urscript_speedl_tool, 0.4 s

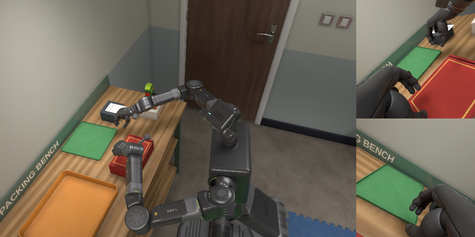R -310 1196 1148, -27 96 -10, -94 -23 27, 25, tips 15 27 125, 24 67 126, 6 67 125, -10 41 66, -21 39 60. L -250 1163 912, -3 98 20, 74 16 -65, 39, tips 15 -18 124, 24 -72 125, 6 -73 125, -10 -40 66, -22 -39 60. Base. Camera 1311, 1 70 71, 100 -2 0

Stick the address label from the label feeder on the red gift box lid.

speedl(in_tool([-0.160, -0.006, -0.006, -0.63, -0.38, 0.03]), a=5) # right
rq_move(189) # right
set_thumb([0.000, 0.000, 0.000]) # right
set_index([0.000, 0.000, 0.000]) # right
set_middle([0.000, 0.000, 0.000]) # right
set_ring([0.000, 0.000, 0.000]) # right
set_little([0.000, 0.000, 0.000]) # right
speedl(in_tool([-0.050, -0.023, -0.020, 0.02, 0.32, 0.63]), a=5) # left
rq_move(182) # left
set_thumb([0.000, -0.012, 0.000]) # left
set_index([0.000, 0.012, 0.000]) # left
set_middle([0.000, 0.012, 0.000]) # left
set_ring([0.000, 0.000, 0.000]) # left
set_little([0.000, 0.000, 0.000]) # left
set_base([0.000, 0.000, 0.000])
